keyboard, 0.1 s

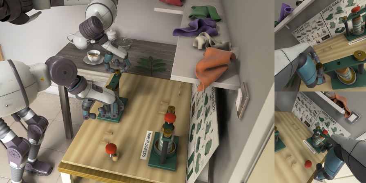R -89 611 672, 2 100 1, 99 -2 13, 29, tips 24 24 134, 25 92 135, 8 54 93. L -61 650 1058, 2 100 1, -100 2 -4, 11, tips 25 -35 133, 26 -79 135, 9 -56 87. Base. Camera 841, 3 58 81, 100 -6 0

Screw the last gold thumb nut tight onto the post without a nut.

L> x11 thumb -2 -1 0 index 2 1 0
